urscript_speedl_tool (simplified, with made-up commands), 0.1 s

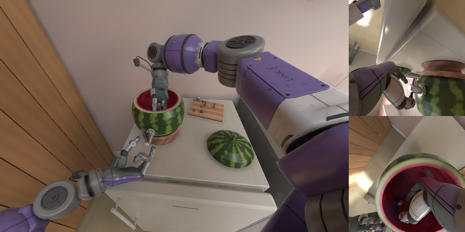R -70 307 370, -1 38 -92, 4 92 38, 21, tips 16 22 124, 15 73 126, 7 43 74, -10 41 66. L -95 340 246, 46 -33 82, -71 -69 12, 28, tips 15 -17 124, 15 -76 125, 6 -44 74, -10 -41 66. Base. Head -33 41. Camera 450, 0 66 76, 100 0 0

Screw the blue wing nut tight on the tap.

right: speedl(in_tool([0.000, 0.000, 0.000, 0.00, 0.00, 0.00]), a=5)
right: rq_move(201)
right: set_thumb([0.208, 0.213, -0.120])
right: set_index([0.030, 0.247, -0.080])
right: set_middle([-0.020, 0.290, 0.323])
right: set_ring([-0.020, 0.090, 0.270])
left: speedl(in_tool([0.000, 0.000, 0.000, 0.00, 0.00, 0.00]), a=5)
left: rq_move(181)
left: set_thumb([0.000, 0.000, 0.000])
left: set_index([0.000, 0.000, 0.000])
left: set_middle([0.000, 0.000, 0.000])
left: set_ring([0.000, 0.000, 0.000])
set_base([0.000, 0.000, 0.00])
set_head([0.00, 0.00])
